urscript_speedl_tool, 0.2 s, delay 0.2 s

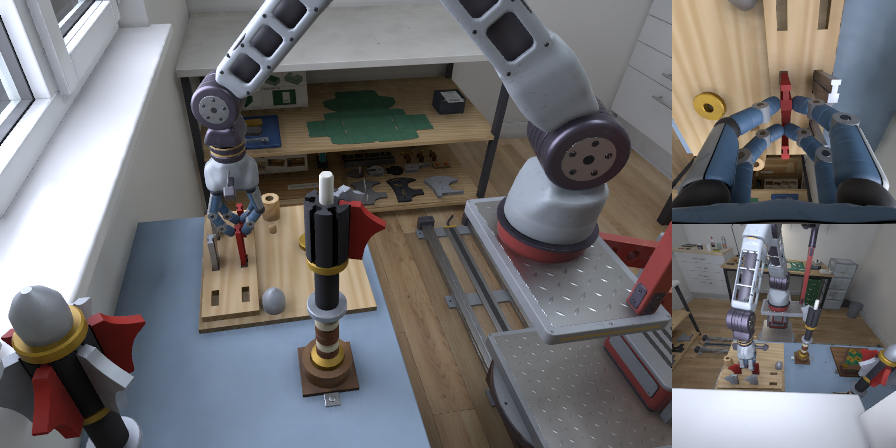R -182 582 720, 0 100 0, -99 0 -17, 10, tips 18 -10 147, 18 16 147, -18 6 147, -18 -8 147. Base. Camera 686, 0 63 78, 100 -1 0

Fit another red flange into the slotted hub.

speedl(in_tool([0.000, -0.001, -0.025, 0.00, 0.00, 0.00]), a=5)
rq_move(255)
set_thumb([0.000, 0.016, -0.009])
set_index([0.000, -0.027, -0.014])
set_middle([0.000, -0.023, -0.017])
set_ring([0.000, 0.027, -0.015])
set_base([0.000, 0.000, 0.00])
